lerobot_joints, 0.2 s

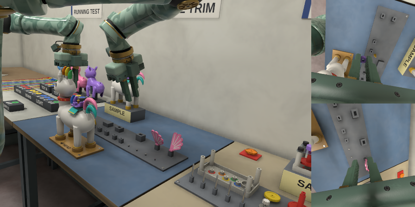R joints 109 35 -112 116 -133 84 -26, 487 -142 182, 35 -2 -94, 94 -6 35, 22. L joints 89 37 -88 107 117 -108 12, 455 142 167, 1 0 -100, 100 -6 1, 13. Torso joints 338. Base. Camera -50 -652 355, 77 59 -25, 62 -78 8
{"right_j1.pos": 108.6, "right_j2.pos": 35.5, "right_j3.pos": -111.6, "right_j4.pos": 115.8, "right_j5.pos": -133.4, "right_j6.pos": 84.3, "right_j7.pos": -25.7, "right_grip.pos": 20, "left_j1.pos": 88.8, "left_j2.pos": 36.6, "left_j3.pos": -87.6, "left_j4.pos": 107.0, "left_j5.pos": 117.4, "left_j6.pos": -108.5, "left_j7.pos": 11.9, "left_grip.pos": 12, "t1.pos": 337.8, "forward.pos": 0.0, "left.pos": 0.0, "turn_left.pos": 0.0}

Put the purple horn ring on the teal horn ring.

{"right_j1.pos": 108.6, "right_j2.pos": 35.5, "right_j3.pos": -111.5, "right_j4.pos": 115.8, "right_j5.pos": -133.4, "right_j6.pos": 84.2, "right_j7.pos": -25.7, "right_grip.pos": 20, "left_j1.pos": 95.7, "left_j2.pos": 35.0, "left_j3.pos": -88.5, "left_j4.pos": 111.3, "left_j5.pos": 125.3, "left_j6.pos": -110.9, "left_j7.pos": 18.9, "left_grip.pos": 0, "t1.pos": 337.8, "forward.pos": -0.1, "left.pos": 0.0, "turn_left.pos": 0.0}
